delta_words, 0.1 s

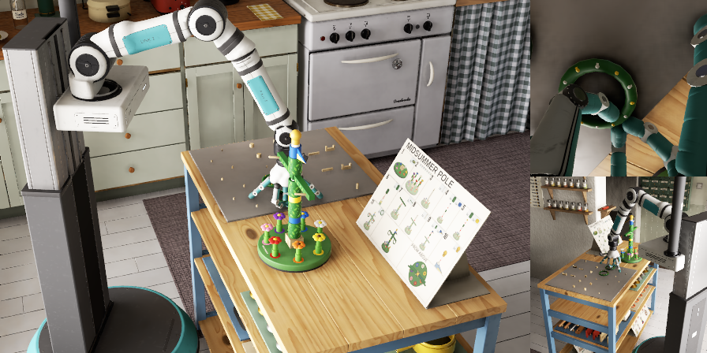R 55 1264 2002, 0 100 1, -2 1 -100, 9, tips 0 -13 132, 108 -35 133, 7 10 132, -7 10 132, -108 -35 134. Base. Camera 2073, 0 50 86, 100 1 0

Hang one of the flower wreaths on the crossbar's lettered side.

R left 2 up 11 close 9t500503498i494502505m498498499r502497498l504501503 B500500500
